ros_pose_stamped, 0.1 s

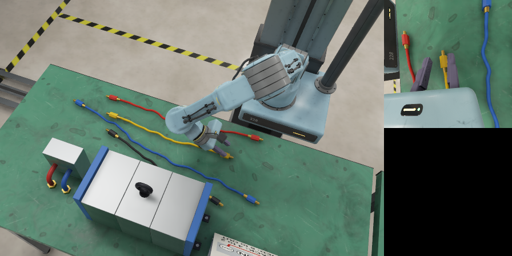R 415 -118 60, 0 81 -59, 100 -1 -1, 33. Base. Camera 965 -98 1069, -51 -13 -85, -34 94 6
pose: {position: {x: 0.4153, y: -0.1178, z: 0.0604}, orientation: {x: -0.634, y: -0.628, z: -0.317, w: 0.322}}
gripper: {position: 0.0325}
base: {forward: 0.0000, left: 0.0000, turn_left: 0.000}

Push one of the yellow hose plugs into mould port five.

pose: {position: {x: 0.4112, y: -0.1159, z: 0.0311}, orientation: {x: -0.635, y: -0.628, z: -0.316, w: 0.321}}
base: {forward: 0.0000, left: -0.0002, turn_left: 0.000}
